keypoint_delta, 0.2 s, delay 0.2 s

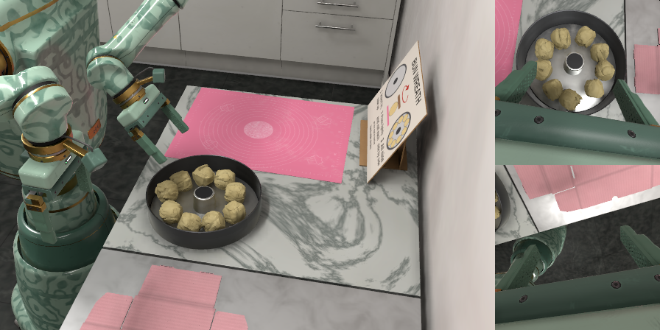R -288 657 677, 0 100 0, -26 0 -97, 110. L -167 787 1019, 61 77 -21, -33 0 -94, 105. Base. Camera 964, 0 64 77, 100 0 0

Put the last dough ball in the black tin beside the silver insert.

done
